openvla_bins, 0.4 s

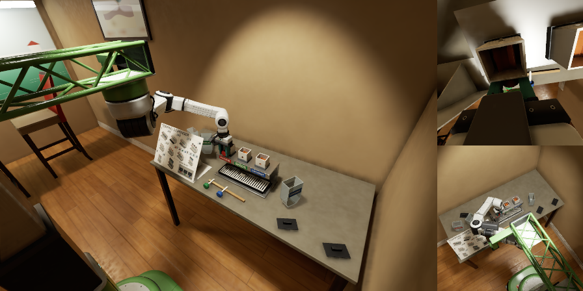R 36 44 1191, 7 83 55, 78 29 -55, 36. Base. Camera 890, -8 -83 -55

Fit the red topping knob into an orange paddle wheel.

128 128 128 128 128 128 151 128 128 128
